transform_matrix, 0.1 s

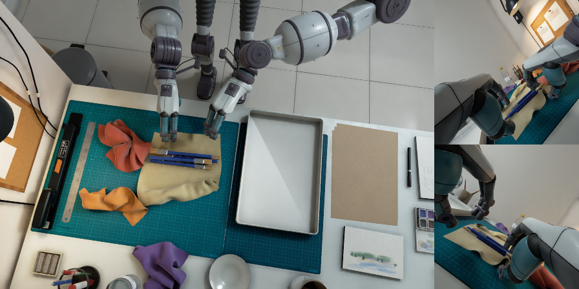R 599 -107 41, 54 5 -84, 83 9 55, 41, tips 22 27 153, 29 88 154, 6 88 155. L 577 31 74, 51 -18 -84, -79 30 -54, 40, tips 21 -27 153, 30 -88 154, 6 -88 154. Base. Camera 924 78 1038, -29 -3 -96, -14 99 1
right matrix: -0.105 0.833 0.544 0.599 0.994 0.092 0.050 -0.107 -0.008 0.546 -0.838 0.041; gripper: 0.041; thumb: 0.022 0.027 0.153; index: 0.029 0.088 0.154; middle: 0.006 0.088 0.155
left matrix: -0.343 -0.786 0.514 0.577 -0.939 0.295 -0.175 0.031 -0.014 -0.542 -0.840 0.074; gripper: 0.040; thumb: 0.021 -0.027 0.153; index: 0.030 -0.088 0.154; middle: 0.006 -0.088 0.154
base: 0.000 0.000 0.000

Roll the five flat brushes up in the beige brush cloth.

right matrix: -0.105 0.832 0.544 0.611 0.994 0.093 0.050 -0.106 -0.009 0.546 -0.838 0.040; index: 0.029 0.087 0.154
left matrix: -0.346 -0.786 0.512 0.577 -0.938 0.296 -0.179 0.030 -0.011 -0.542 -0.840 0.074; middle: 0.006 -0.088 0.155
